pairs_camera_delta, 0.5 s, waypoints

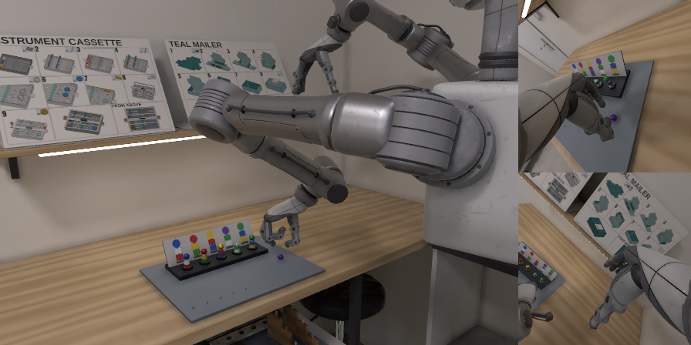R 152 -229 1162, 3 97 23, -73 -14 67, 104, tips 9 -10 133, 25 112 135, 7 113 135, -11 113 131. L 57 196 1130, 0 97 23, 99 3 -14, 12, tips 16 -31 122, 18 -71 123, 7 -47 80, -11 -44 71. Base. Camera 497, -2 -97 -23

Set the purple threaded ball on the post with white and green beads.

R: position x=+0 y=+0 z=+0 rotation rx=+0.1 ry=+0.0 rz=-0.1 thumb thumb_x=+0 thumb_y=+0 thumb_z=+0 | L: position x=+0 y=+35 z=+8 rotation rx=+0.0 ry=+0.1 rz=+0.0 thumb thumb_x=+0 thumb_y=+0 thumb_z=+0 index index_x=+0 index_y=-1 index_z=+0 middle middle_x=+0 middle_y=+0 middle_z=+0 ring ring_x=+0 ring_y=+0 ring_z=+0 | base forward=+0 left=+0 turn_left=+0.0
